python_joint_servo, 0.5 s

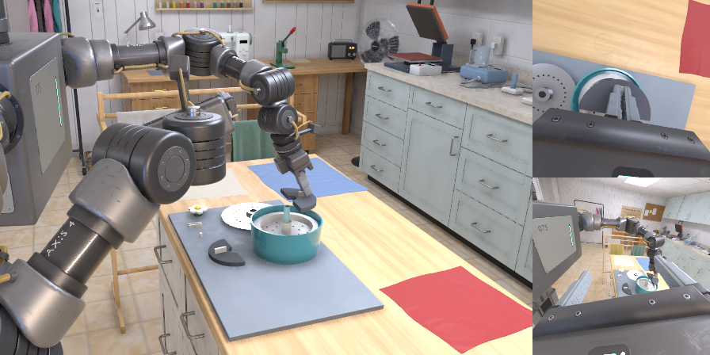R joints 36 64 -4 128 -42 45 -111, 377 -220 500, -4 100 -7, 93 6 36, 110. L joints 94 25 -107 80 -66 -16 -24, 677 236 180, 39 8 -92, 20 -98 0, 5. Torso joints 862. Base. Camera 372 -1037 713, 15 92 -36, 99 -15 2
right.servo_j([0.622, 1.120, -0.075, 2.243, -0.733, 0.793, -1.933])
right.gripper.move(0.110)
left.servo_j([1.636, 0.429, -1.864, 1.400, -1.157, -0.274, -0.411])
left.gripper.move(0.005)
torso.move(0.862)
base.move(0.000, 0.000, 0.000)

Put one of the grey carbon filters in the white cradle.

right.servo_j([0.622, 1.121, -0.074, 2.244, -0.732, 0.793, -1.932])
left.servo_j([1.546, 0.450, -1.890, 1.364, -1.059, -0.324, -0.473])
left.gripper.move(0.000)
